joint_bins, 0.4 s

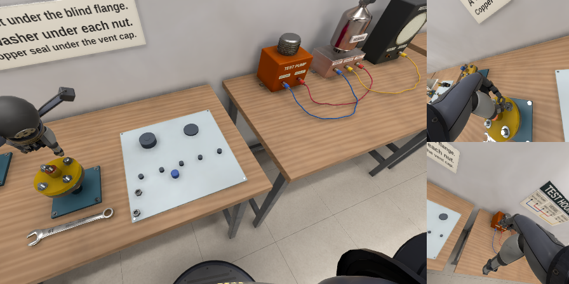R joints 132 59 -86 101 -86 98 -138, 479 -292 509, 0 0 -100, 100 0 0, 96, tips 15 -12 123, 21 106 124, 4 106 125, -13 107 122, -28 104 102. L joints 85 67 -92 118 49 -91 101, 506 358 161, 0 0 -100, -67 -74 0, 6, tips 15 -31 124, 16 -60 125, 7 -45 63, -10 -43 56, -22 -42 51. Torso joints 745. Camera 124 -13 603, 60 -10 -79, -17 -99 0

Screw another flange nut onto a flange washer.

128 128 128 128 128 128 128 255 128 128 128 128 128 128 128 128 128 128 128 128 128 128 128 127 144 119 124 126 126 148 0 128 128 128 128 128 128 128 128 128 128 128 128 128 128 128 128
